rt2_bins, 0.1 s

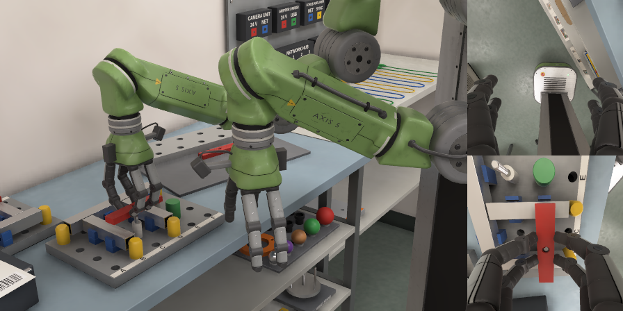R 526 -171 93, -1 3 -100, -60 80 4, 17, tips 19 -15 146, 18 18 146, -18 17 146, -18 -16 146. L 373 110 154, 0 0 -100, 0 -100 0, 126, tips 18 74 147, 18 -74 147, -18 -74 147, -18 74 147. Base. Camera 603 868 606, -24 -90 -38, -96 26 -2

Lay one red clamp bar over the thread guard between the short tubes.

0 128 128 124 128 128 128 251 128 128 128 128 128 128 128 128 128 128 128 128 128 128 128 128 128 128 0 128 128 128 128 128 128 128 128 128 128 128 128 128 128 128
